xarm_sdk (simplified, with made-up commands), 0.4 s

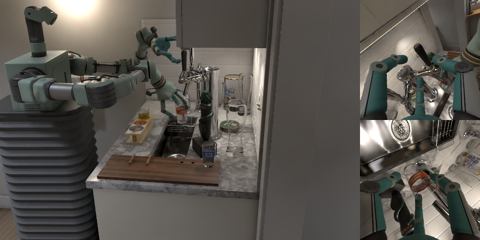R 629 -34 173, 49 37 -79, 62 50 61, 67, tips 0 -53 147, 32 15 153, -33 15 153. L 620 31 396, 67 -71 -21, -73 -68 0, 61, tips 0 38 147, 33 -19 147, -33 -19 146. Base. Camera 681 -1472 678, -3 93 -37, 100 3 -2
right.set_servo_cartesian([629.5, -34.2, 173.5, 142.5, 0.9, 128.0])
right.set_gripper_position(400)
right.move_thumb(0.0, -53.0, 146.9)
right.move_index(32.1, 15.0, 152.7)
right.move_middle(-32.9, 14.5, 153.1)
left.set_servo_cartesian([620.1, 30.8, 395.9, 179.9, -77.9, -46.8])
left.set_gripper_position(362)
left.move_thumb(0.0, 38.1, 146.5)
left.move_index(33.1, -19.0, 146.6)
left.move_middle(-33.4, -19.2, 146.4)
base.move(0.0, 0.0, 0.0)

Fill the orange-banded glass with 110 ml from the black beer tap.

right.set_servo_cartesian([631.3, -33.1, 174.4, 142.2, 1.0, 128.0])
right.set_gripper_position(311)
right.move_thumb(0.0, -53.4, 146.9)
right.move_index(18.5, 12.6, 150.4)
right.move_middle(-19.6, 11.9, 150.8)
left.set_servo_cartesian([619.2, 29.2, 396.4, 180.2, -77.9, -47.1])
left.set_gripper_position(360)
left.move_thumb(0.0, 38.5, 146.5)
left.move_index(33.7, -19.5, 146.6)
left.move_middle(-33.8, -19.4, 146.7)
base.move(0.0, -0.1, 0.0)
